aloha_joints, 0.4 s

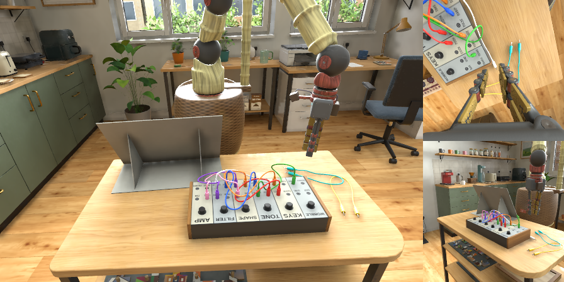R joints -33 25 27 85 -2 45 -32, 540 324 169, -2 -5 -100, -92 39 0, 26. Torso joints 246. Base. Camera 1210 -8 576, -88 1 -48, 3 100 -4
[-0.578, 0.445, 0.464, 1.482, -0.040, 0.791, -0.567, 0.19, 0.246, 0.000, 0.000, 0.000]

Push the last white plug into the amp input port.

[-0.592, 0.507, 0.503, 1.463, -0.012, 0.677, -0.713, 0.19, 0.246, 0.000, 0.000, 0.000]
